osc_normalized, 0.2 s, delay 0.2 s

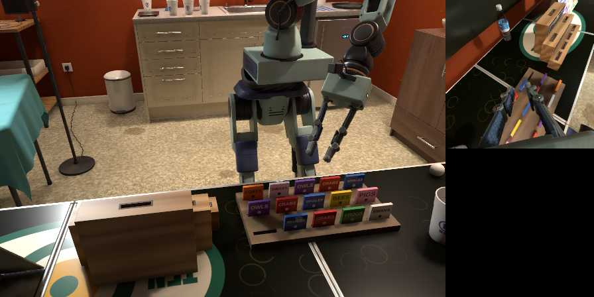R 537 -78 213, 41 -50 -77, -73 -68 6, 30. Base. Camera 1135 -416 596, -85 15 -50, 18 98 -2

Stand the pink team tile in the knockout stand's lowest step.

[-0.009, 0.191, -0.102, -0.018, -0.025, -0.219, 0.56, 0.000, 0.000, 0.000]
